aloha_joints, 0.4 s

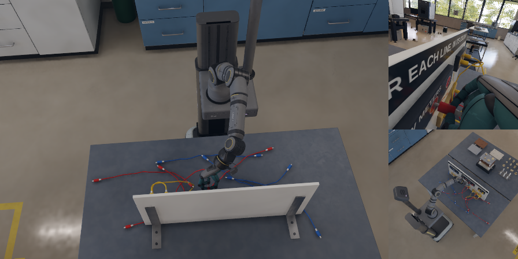R joints -19 42 -32 65 -22 50 114, 667 -110 227, 55 -2 -83, -5 -100 0, 2, tips 13 28 90, 15 48 91, 5 38 53. Torso joints 573. Base. Camera 1239 -153 1574, -54 0 -84, 6 100 -3
[-0.330, 0.738, -0.567, 1.132, -0.390, 0.875, 1.989, 0.03, 0.013, 0.028, 0.090, 0.015, 0.048, 0.091, 0.005, 0.038, 0.053, 0.573, 0.000, 0.000, 0.000]

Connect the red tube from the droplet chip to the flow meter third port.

[-0.341, 0.780, -0.585, 1.085, -0.390, 0.899, 2.056, 0.00, 0.019, 0.056, 0.068, 0.022, 0.023, 0.068, 0.005, 0.037, 0.054, 0.573, 0.000, 0.000, 0.000]
